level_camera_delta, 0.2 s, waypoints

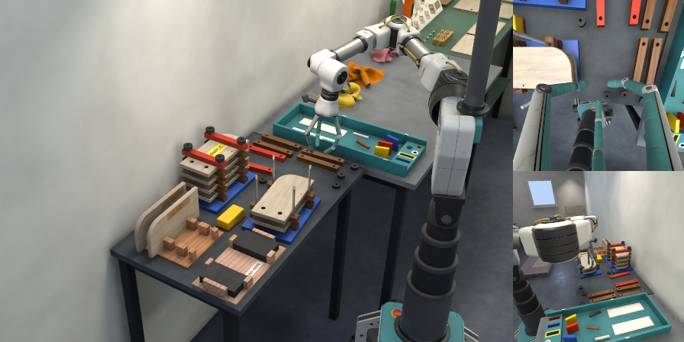R 216 1274 1970, -12 99 -2, 83 11 55, 41, tips 0 -27 199, 23 14 199, -24 14 199. Base. Camera 1437, 0 57 82, 100 0 0

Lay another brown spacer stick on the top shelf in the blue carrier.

R509533561503478494500t500500500i500500500m500500500 B500500500
